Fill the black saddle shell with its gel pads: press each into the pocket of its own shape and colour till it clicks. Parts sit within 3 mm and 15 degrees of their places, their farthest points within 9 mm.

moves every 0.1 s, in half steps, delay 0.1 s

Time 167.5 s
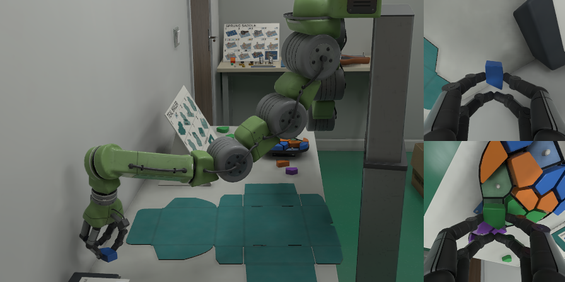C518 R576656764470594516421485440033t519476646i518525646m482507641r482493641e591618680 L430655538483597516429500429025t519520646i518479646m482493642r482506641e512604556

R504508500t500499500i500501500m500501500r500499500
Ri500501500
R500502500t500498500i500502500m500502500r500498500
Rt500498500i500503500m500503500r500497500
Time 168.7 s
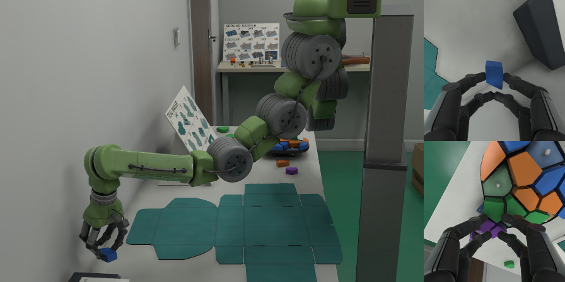C518 R575655764486597519420500440019t519483647i518518647m482513646r482487646e590617680 L430655538484597516429500429025t519520646i518479646m482493642r482506641e512604556

R503504499500500500500t500501500i500498500m500499501r500501501
R501502498t500501500i500499500m500500501r500501500
Rt500507498i500492498m500494498r500506498
R501500498t500502500i500498500m500500501r500500501
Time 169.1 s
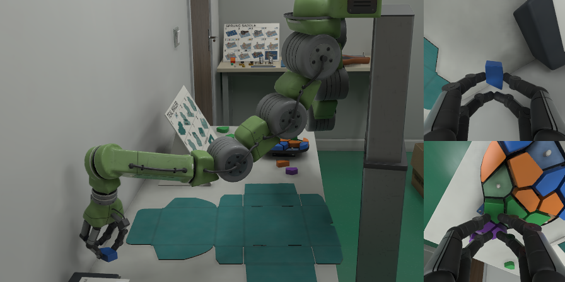C518 R575655764487597519420500440009t519488647i518513646m482510647r482490646e590618679 L430655538483597516429500429025t519520646i518479646m482493642r482506641e512604556

R501502498t500502499i500497499m500496499r500503499
R503512499t500498501i500502501m500503501r500497501
R503520499i500501501
R503528499t500499501
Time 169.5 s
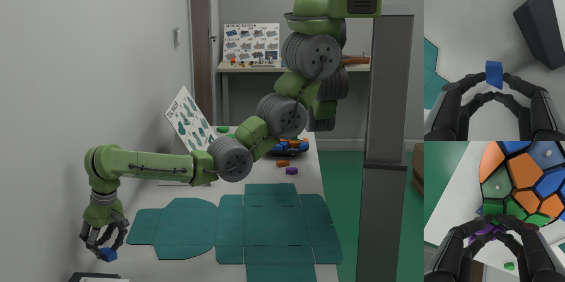C518 R574656764486597519420500440003t519491646i518509646m482508646r482492646e590618679 L430655538483597516429500429025t519520646i518479646m482493642r482506641e512604556

R502540496
R502548496i500501502
R504552497t500498502
R504552497
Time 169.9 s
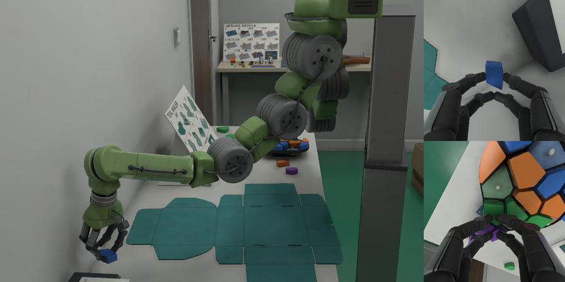C518 R574657764487597520420502440003t518491645i518510645m482510647r482490646e590618679 L430655537483597517429500429025t519520646i518479646m482493642r482506641e512604556

R504546497t500495503i500504503m500502500r500497500
R503518499t500494503i500504504
R503490499t500493504i500505504m500502500
R502484501t500492503i500506504
